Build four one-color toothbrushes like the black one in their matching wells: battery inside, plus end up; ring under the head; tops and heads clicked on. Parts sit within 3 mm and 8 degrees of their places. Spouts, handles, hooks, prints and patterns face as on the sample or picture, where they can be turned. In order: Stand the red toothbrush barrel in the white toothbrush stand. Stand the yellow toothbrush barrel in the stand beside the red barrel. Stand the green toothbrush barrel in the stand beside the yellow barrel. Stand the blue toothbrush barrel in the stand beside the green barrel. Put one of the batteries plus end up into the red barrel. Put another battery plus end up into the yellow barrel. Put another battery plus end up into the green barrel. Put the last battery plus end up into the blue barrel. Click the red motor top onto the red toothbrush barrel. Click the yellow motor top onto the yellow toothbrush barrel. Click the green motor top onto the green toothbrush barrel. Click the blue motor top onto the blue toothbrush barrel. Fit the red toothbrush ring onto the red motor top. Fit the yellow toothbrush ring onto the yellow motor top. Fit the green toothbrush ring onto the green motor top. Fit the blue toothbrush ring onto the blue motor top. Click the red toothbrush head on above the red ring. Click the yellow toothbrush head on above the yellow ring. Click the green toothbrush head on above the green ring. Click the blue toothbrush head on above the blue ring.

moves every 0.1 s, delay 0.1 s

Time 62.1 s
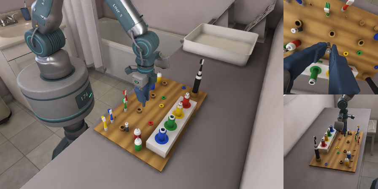C541 R505624386500600501555499583012e442494414

R537476467501500499500
R538479467501500499500
R536485467501500499500
R532490470
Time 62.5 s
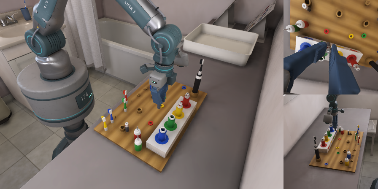C541 R520615372501600503555497583012e447500408

R522498480500500499500
R512503489
R504503496
hold
